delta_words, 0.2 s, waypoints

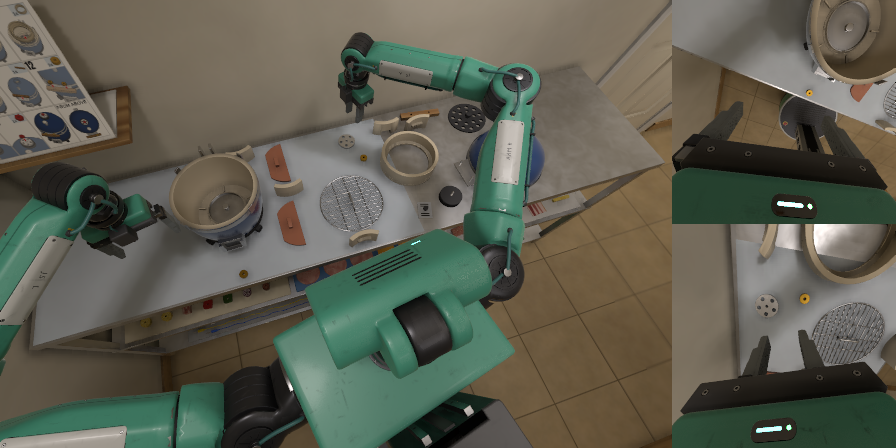R 49 750 719, -1 100 0, 58 1 -81, 40. L -409 622 248, 0 100 0, 87 0 49, 110. Base. Camera 940, -1 91 41, 100 1 0

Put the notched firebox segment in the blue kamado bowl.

R right 40 down 23 away 26 cw 7 L right 0 tipaway 0 B500500500
